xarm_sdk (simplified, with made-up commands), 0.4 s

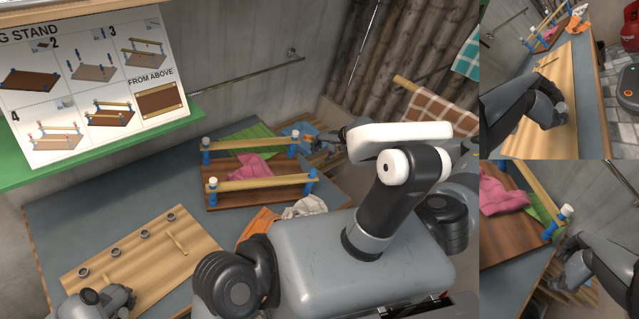R 626 -289 876, 0 0 -100, 90 43 0, 46, tips 17 16 123, 26 78 124, 6 78 124, -15 78 121. L 190 461 829, 5 -4 -100, -79 61 -6, 25, tips 17 -26 123, 25 -67 125, 6 -67 125, -15 -69 121. Base. Camera -156 283 1730, 67 -20 -71, -23 -97 7
right.set_servo_cartesian([625.9, -288.9, 876.2, 179.7, -0.1, 115.7])
right.set_gripper_position(407)
right.move_thumb(16.8, 15.5, 123.4)
right.move_index(26.4, 77.7, 124.3)
right.move_middle(5.6, 78.2, 124.4)
right.move_ring(-15.4, 78.3, 121.1)
left.set_servo_cartesian([190.5, 461.1, 828.9, -176.4, -0.1, -127.7])
left.set_gripper_position(217)
left.move_thumb(17.2, -26.0, 123.5)
left.move_index(25.4, -67.2, 124.7)
left.move_middle(5.6, -66.8, 124.6)
left.move_ring(-14.6, -69.0, 120.9)
base.move(0.0, 0.0, 0.0)

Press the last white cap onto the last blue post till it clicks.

right.set_servo_cartesian([626.0, -288.7, 876.3, 179.7, -0.1, 115.7])
right.set_gripper_position(405)
right.move_thumb(16.9, 15.6, 123.4)
right.move_index(26.3, 78.2, 124.3)
right.move_middle(5.6, 78.6, 124.4)
right.move_ring(-15.5, 78.6, 121.1)
left.set_servo_cartesian([189.7, 462.0, 827.9, -176.7, -0.4, -127.6])
left.set_gripper_position(56)
left.move_thumb(18.1, -40.8, 119.8)
left.move_index(24.1, -57.9, 122.9)
left.move_middle(5.6, -61.8, 123.0)
left.move_ring(-13.4, -61.5, 121.0)
